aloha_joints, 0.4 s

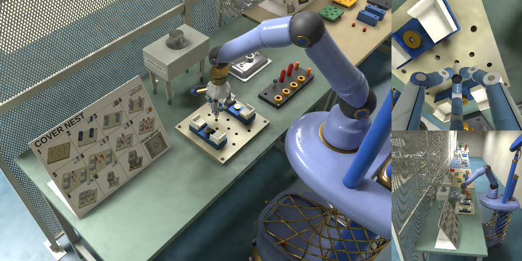R joints -43 34 -24 104 18 46 70, 475 192 78, -1 -1 -100, 50 -87 0, 11, tips 0 -13 146, 12 7 146, -12 7 146. Torso joints 574. Base. Camera -167 977 1146, 45 -47 -76, -72 -70 0
[-0.756, 0.600, -0.418, 1.819, 0.323, 0.799, 1.223, 0.08, 0.000, -0.013, 0.146, 0.012, 0.007, 0.146, -0.012, 0.007, 0.146, 0.574, 0.000, 0.000, 0.000]

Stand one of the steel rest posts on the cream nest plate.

[-0.745, 0.613, -0.410, 1.813, 0.332, 0.802, 1.214, 0.05, 0.000, 0.007, 0.134, -0.012, -0.007, 0.128, 0.013, -0.009, 0.127, 0.574, 0.000, 0.000, 0.000]
